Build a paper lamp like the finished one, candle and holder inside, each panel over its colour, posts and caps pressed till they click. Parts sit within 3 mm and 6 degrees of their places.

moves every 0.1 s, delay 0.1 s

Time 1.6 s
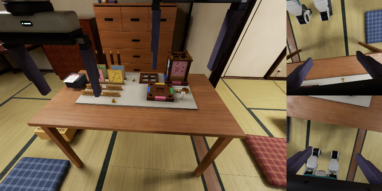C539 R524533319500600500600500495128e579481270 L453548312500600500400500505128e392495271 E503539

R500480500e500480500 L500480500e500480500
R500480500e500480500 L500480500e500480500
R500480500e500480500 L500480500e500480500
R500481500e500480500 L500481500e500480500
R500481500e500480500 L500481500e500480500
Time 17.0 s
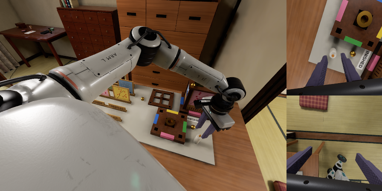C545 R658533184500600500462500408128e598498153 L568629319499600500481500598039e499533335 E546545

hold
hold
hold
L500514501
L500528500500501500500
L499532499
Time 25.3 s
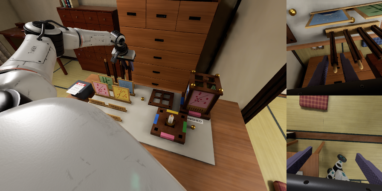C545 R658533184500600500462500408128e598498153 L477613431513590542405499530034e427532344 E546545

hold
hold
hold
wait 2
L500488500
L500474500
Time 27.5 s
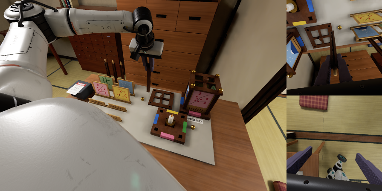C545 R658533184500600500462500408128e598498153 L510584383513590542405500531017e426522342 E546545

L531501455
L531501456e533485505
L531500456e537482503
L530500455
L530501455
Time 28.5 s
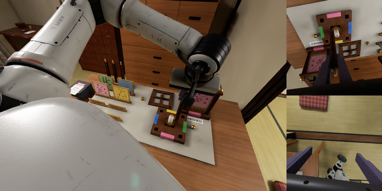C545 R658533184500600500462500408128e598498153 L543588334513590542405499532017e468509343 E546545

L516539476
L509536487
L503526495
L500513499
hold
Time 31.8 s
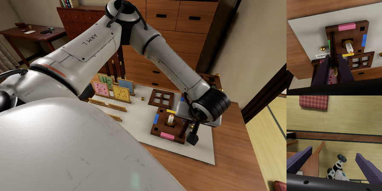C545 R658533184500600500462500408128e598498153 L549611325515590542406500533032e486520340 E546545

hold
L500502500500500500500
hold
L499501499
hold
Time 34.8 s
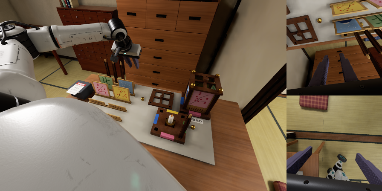C545 R658533184500600500462500408128e598498153 L485591407517586549405501532032e411532335 E546545

L468503542503500500500
L468503542
L468503541502499500500
L470503539
L479507528
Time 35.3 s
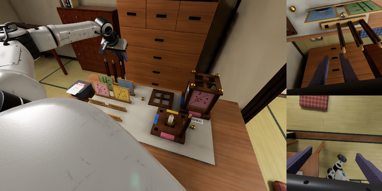C545 R658533184500600500462500408128e598498153 L467593430517584551405500531032e411533335 E546545

L489510516501500500500
L496507506
hold
hold
L500500500
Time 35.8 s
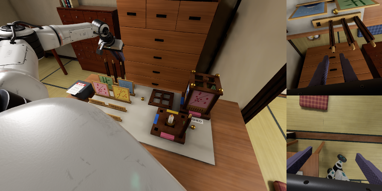C545 R658533184500600500462500408128e598498153 L463596437517584552405500532032e413533337 E546545

hold
L500506500
L500516500
L500526500
L500532500
L500531499
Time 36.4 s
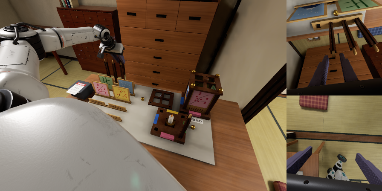C545 R658533184500600500462500408128e598498153 L463603437517584552405500531032e414534337 E546545

L500525499
L500516500500499499468
L500508500
L500502500500500500500
hold
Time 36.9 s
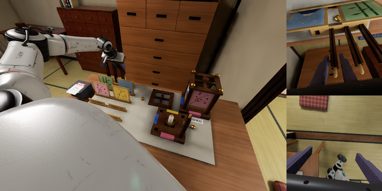C545 R658533184500600500462500408128e598498153 L463614436517584552405501530020e416535339 E546545

hold
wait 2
L500488500
L500475500
L500465500
L502462498
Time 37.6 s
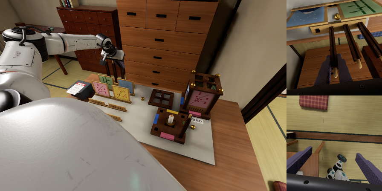C545 R658533184500600500462500408128e598498153 L463609436517584552405500531017e415535338 E546545

L513468489
L525479480
L534491473
L539500469500501500500
L540504467
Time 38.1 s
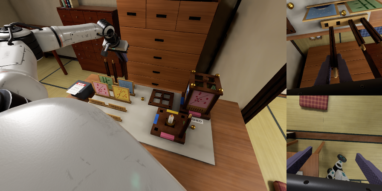C545 R658533184500600500462500408128e598498153 L472595429517584552405500531017e412533336 E546545

L540504466
L540504467e512493506
L540504467
L540503467
L540504467
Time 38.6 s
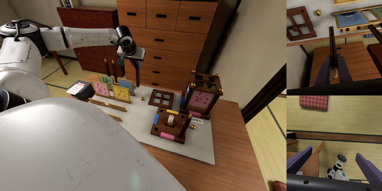C545 R658533184500600500462500408128e598498153 L494597410517583553405500531017e417531339 E546545

L540504467
L540503467499501500500
L540503467e531490510
L540504467
L540503468
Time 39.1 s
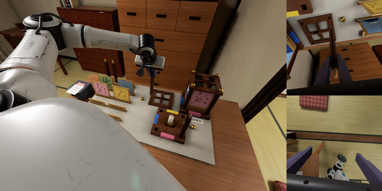C545 R658533184500600500462500408128e598498153 L516599392517584552405500532017e432527345 E546545

L540504467
L540503467500501499500
L540503468
L540504468e546495499
L540504467
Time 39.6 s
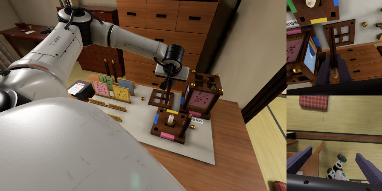C545 R658532184500600500462500408128e598498153 L539601374518584552405500532017e454525348 E546545

L539503467500501500500
L537504469
L527507478
L516509487
L506507495
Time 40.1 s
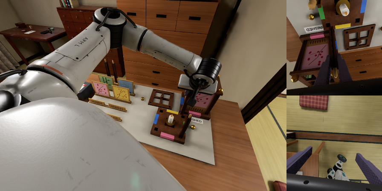C545 R658533184500600500462500408128e598498153 L558604357518584552406500533017e477525345 E546545

hold
L500500500
hold
L500500500
L500502500
L499505500
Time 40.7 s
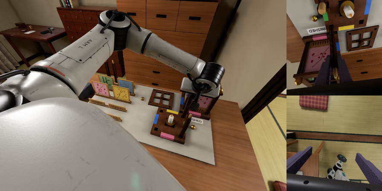C545 R658533184500600500462500408128e598499153 L560605356519584552406500533017e479526344 E546545

L499507501
L499509501
L500511500501499500500
L500513499
L500511500
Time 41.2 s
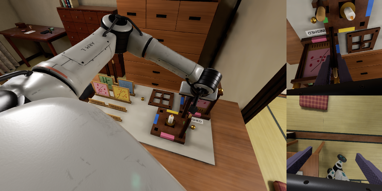C545 R658533184500600500462500408128e598498153 L560610356518583552405500533017e480528344 E546545

L500509501
L500510502
L500512502
L500513502
hold
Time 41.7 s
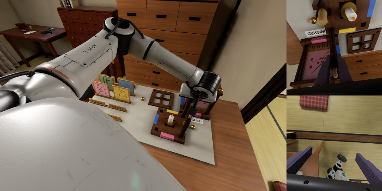C545 R658533184500600500462500408128e598499153 L560612357518583553405500532017e482530344 E546545

hold
hold
L499505500
L499499498
L499498498
hold
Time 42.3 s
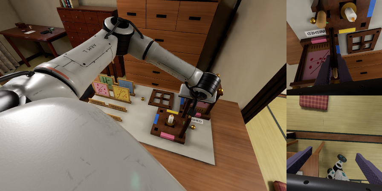C545 R658533184500600500462500408128e598498153 L560612356518583553405500532017e481530344 E546545

hold
hold
L500498499499500501515
hold
hold
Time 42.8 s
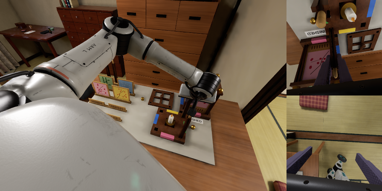C545 R658533184500600500462500408128e598498153 L560612356518583553405500532017e481530344 E546545

hold
hold
hold
hold
hold
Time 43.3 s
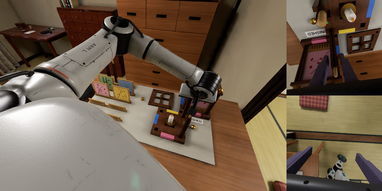C545 R658533184500600500462500408128e598499153 L560612356518583553405500532032e481529344 E546545

L500486500
L500470500
L499457500
L497452502499498498500
L485459511497490494500
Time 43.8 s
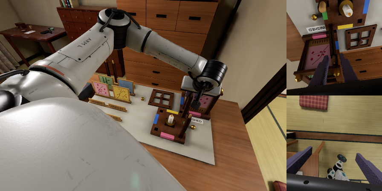C545 R658533184500600500462500408128e598498153 L559600356518583553405500533032e479524344 E546545

L472472521495482490500e466489506
L465486527494476486500
L463497528494474485500
L462502529493473485500
L462503529493473484500
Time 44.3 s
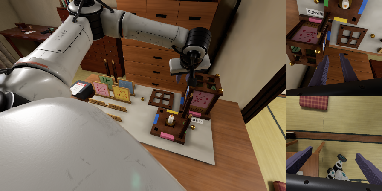C545 R658533184500600500462500408128e598499153 L545587367517584551402521498032e460520347 E546545

L462504528494472484500
L462503528494472485500
L463502529493473485500
L462503529493473485500
L462503529494472485500
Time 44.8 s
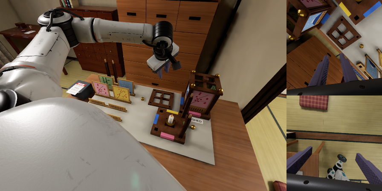C545 R658533184500600500462500408128e598499153 L524588383517586549428544447032e438527346 E546545

L462502528494472486500
L462503528494472486500
L462503528494472486500
L462503528494472486500
L463502529494472486500
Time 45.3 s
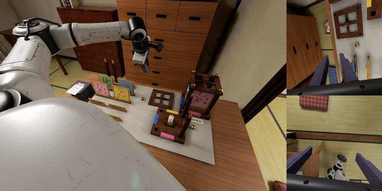C545 R658533184500600500462500408128e598499153 L503590399515587547480549415032e422532341 E546545

L462502529494472486500
L463502528495472486500
L462503528495472486500
L462503528494472486500
L462502529494472487500
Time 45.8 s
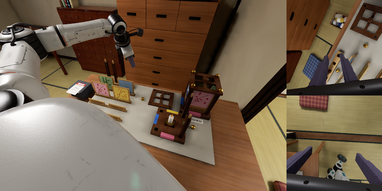C545 R658533184500600500462500408128e598499153 L482591414515588545539536415032e414534337 E546545

L462502529495471487500
L463502528495471487500
Re499500500 L462503528495472488500e504496503
L461503530495474489500
R500500500 L462502529496476490500
